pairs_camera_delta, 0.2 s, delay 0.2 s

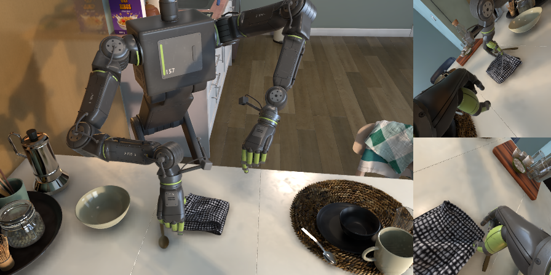R -77 251 1005, 4 63 78, 3 78 -63, 26, tips 15 18 124, 15 75 126, 6 44 75, -10 40 65, -21 39 59. L 135 89 1059, -4 88 48, 55 -38 74, 18, tips 15 -24 125, 16 -69 126, 6 -44 74, -10 -40 66, -21 -39 59. Camera 814, -4 -82 -58

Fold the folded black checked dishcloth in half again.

R: position x=+1 y=+1 z=+1 rotation rx=+2.6 ry=-0.1 rz=-0.1 grip=-1 thumb thumb_x=+0 thumb_y=+0 thumb_z=+0 index index_x=+0 index_y=-1 index_z=+0 middle middle_x=+0 middle_y=+0 middle_z=+0 ring ring_x=+0 ring_y=+0 ring_z=+0 little little_x=+0 little_y=+0 little_z=+0 | L: position x=+0 y=+0 z=+0 thumb thumb_x=+0 thumb_y=+0 thumb_z=+0 index index_x=+0 index_y=+0 index_z=+0 middle middle_x=+0 middle_y=+0 middle_z=+0 ring ring_x=+0 ring_y=+0 ring_z=-1 little little_x=+0 little_y=+0 little_z=+0
